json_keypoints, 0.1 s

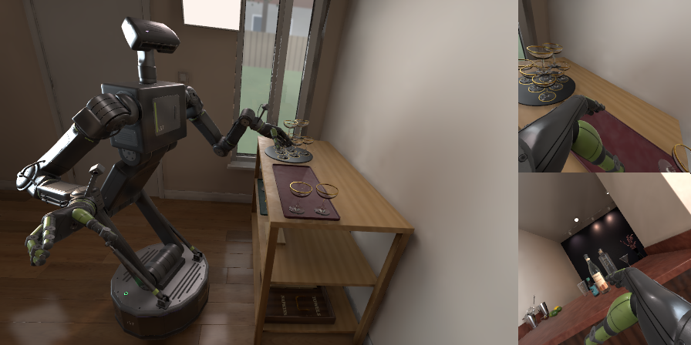R 314 -574 1031, 95 -30 -12, -23 -89 40, 96, tips 15 -12 123, 21 106 124, 4 106 125, -13 107 122, -28 104 102. L 543 271 1029, 73 -25 -64, -32 -95 0, 96, tips 15 13 123, 21 -102 126, 4 -107 125, -12 -107 122, -28 -105 102. Base. Camera 729 -840 1386, -24 88 -42, 95 30 9
{"right": {"points": [200.5, -538.3, 1045.6, 327.4, -522.3, 1008.1, 300.9, -625.5, 1054.1], "thumb": [14.9, -12.0, 123.1], "index": [21.1, 105.6, 124.2], "middle": [3.9, 106.3, 125.3], "ring": [-12.5, 106.7, 121.6], "little": [-28.1, 104.4, 102.2]}, "left": {"points": [455.7, 301.1, 1105.4, 524.5, 216.0, 1029.4, 562.0, 325.7, 1028.9], "thumb": [14.8, 12.6, 122.8], "index": [21.1, -101.6, 125.5], "middle": [4.1, -106.7, 125.1], "ring": [-12.3, -107.2, 121.8], "little": [-27.7, -104.7, 101.9]}, "base": [0.0, 0.0, 0.000]}

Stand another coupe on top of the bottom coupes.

{"right": {"points": [200.5, -538.2, 1045.2, 327.4, -522.2, 1007.7, 301.0, -625.3, 1053.8]}, "left": {"points": [476.8, 259.7, 1090.5, 538.3, 168.1, 1015.6, 585.9, 273.9, 1015.1], "thumb": [14.3, 12.5, 122.9], "index": [20.9, -106.4, 123.8], "middle": [4.2, -107.2, 125.8], "ring": [-12.2, -107.2, 121.8], "little": [-27.7, -104.9, 102.1]}, "base": [0.0, 0.1, 0.000]}
